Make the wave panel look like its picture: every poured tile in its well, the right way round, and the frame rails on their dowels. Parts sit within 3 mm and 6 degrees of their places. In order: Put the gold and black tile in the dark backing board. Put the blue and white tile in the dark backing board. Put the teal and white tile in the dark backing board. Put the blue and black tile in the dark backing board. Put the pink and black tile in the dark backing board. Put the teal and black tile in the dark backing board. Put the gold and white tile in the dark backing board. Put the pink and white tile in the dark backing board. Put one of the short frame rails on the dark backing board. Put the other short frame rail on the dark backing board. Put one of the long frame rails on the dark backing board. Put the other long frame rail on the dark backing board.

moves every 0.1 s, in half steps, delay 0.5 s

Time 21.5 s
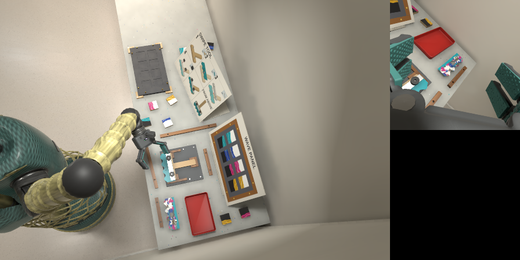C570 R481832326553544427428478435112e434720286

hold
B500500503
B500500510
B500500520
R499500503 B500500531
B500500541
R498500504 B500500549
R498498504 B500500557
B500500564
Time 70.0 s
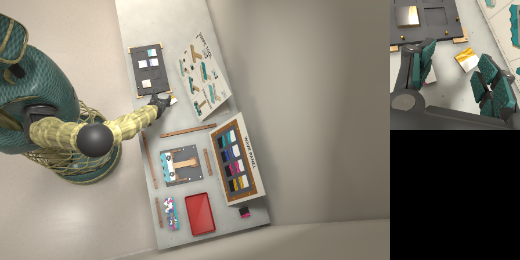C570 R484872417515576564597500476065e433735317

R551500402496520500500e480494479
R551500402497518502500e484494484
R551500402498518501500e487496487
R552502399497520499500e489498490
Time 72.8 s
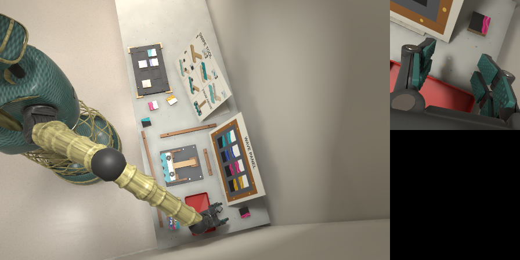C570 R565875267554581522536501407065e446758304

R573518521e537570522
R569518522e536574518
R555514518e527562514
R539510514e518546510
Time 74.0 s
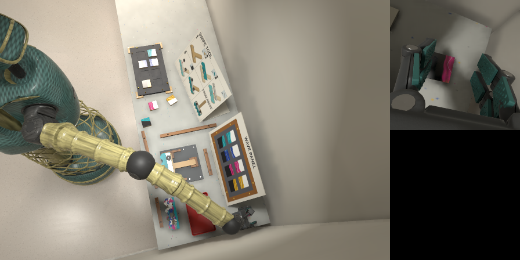C570 R597883270555581520533500406065e466792312

R501520521
R498520513
R498518504
R498512501
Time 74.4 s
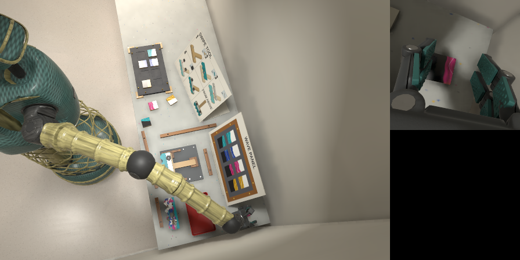C570 R597885272555581520533500406065e467793313

R498504501
hold
hold
R499498503500498500475
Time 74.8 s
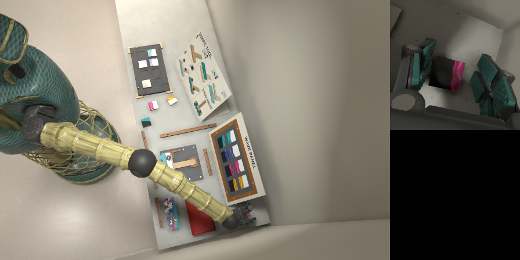C570 R597890274555581520533500406065e468795314

hold
hold
hold
hold
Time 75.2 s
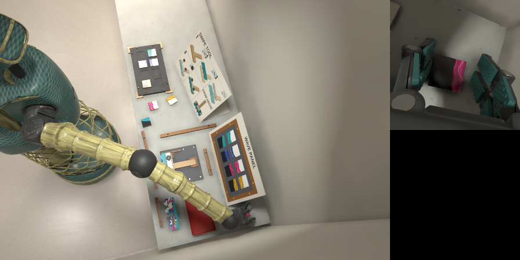C570 R597891275555581520533500406065e468795314

R500498500
hold
hold
hold
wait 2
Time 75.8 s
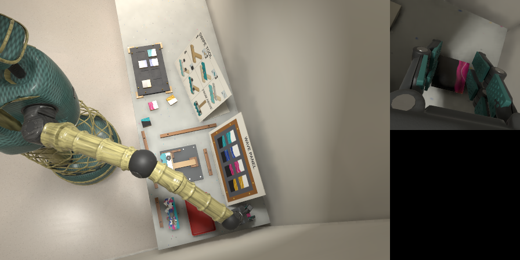C570 R598891275555581520534500406049e468796314

R497496502
hold
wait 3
R501480495
R499462487
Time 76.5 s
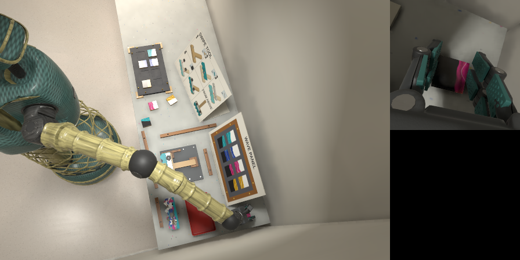C570 R597891275555581520534500406049e468795314

R480454479
R459458473
R437464472
R423470481e457416475
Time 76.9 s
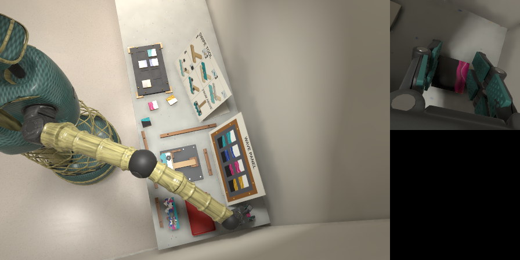C570 R598889274555581520534500406049e468795314

R418474484
R416474487
R413476494501498502500
R411478507501494502500
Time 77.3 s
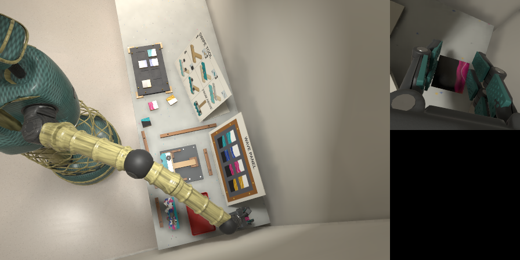C570 R587880268556581520534500406049e463783311

R412482529499490503500e445430482
R419484551499488503500
R425488570501484502500
R433490579501482502500
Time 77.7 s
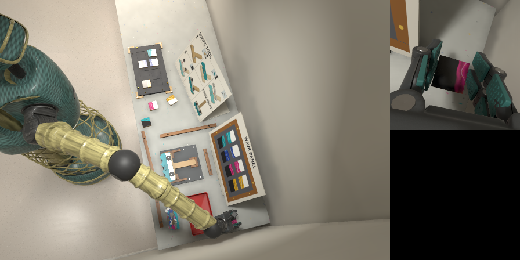C570 R571876265556580520534500406049e451765306

R439494585501482502500
R443496592501482502500
R446496597500480500500e468466505
R448496601500478500500e473470505
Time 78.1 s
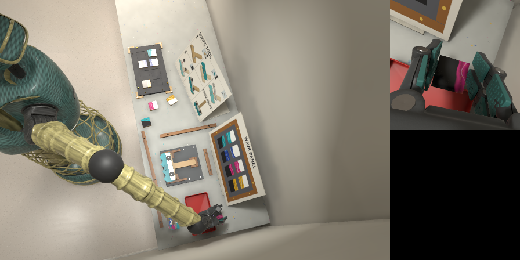C570 R554873275554581525542500409049e439750302

R448498601501480502500e477472509
R451498601501480502500e481476511
R451500601501480502500e482478513
R450498600501480502500e484480512
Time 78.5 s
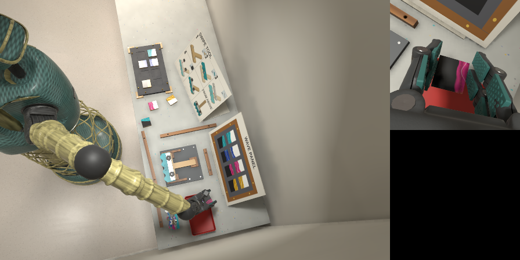C570 R541872294550581531554499416049e431741303

R450498600500480500500
R450498600500480500500
R449500598500480500500
R450498600501480502500
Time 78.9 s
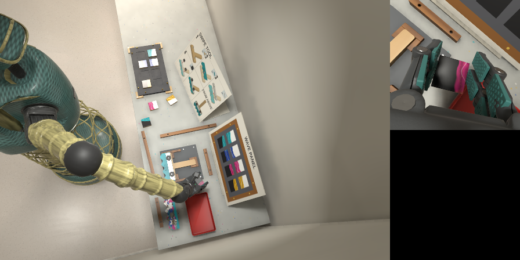C570 R531872316545581538565500424049e426735305

R449498598501480502500
R449498598500480500500
R449498598502480499500e497494511
R451498597501480502500e501494513
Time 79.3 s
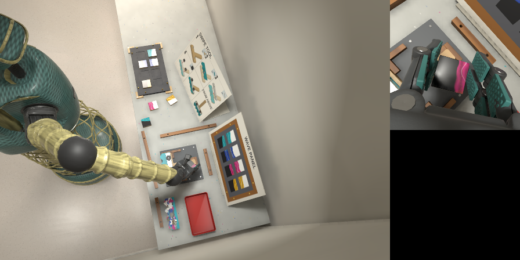C570 R519872340538581545577499436049e423732308

R451500597501480502500e505494520
R451500597500480500500
R449500598500480500500
R450498595502480499500
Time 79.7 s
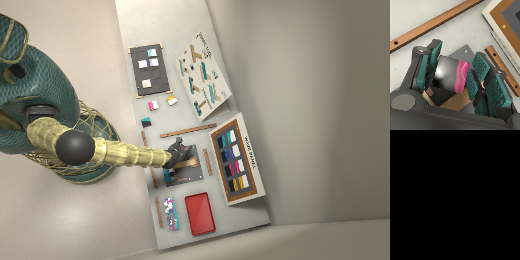C570 R508872362531581550585499448049e422729312

R450498595503480501500
R450498595501480502500
R449500598500480500500
R449500598500482500500
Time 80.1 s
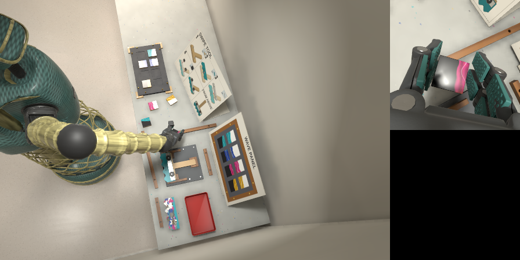C570 R499872381524581553591499460049e424727318

R451498594503482501500
R451498594503480501500
R451500597500480500500
R451500597500480500500e517504553
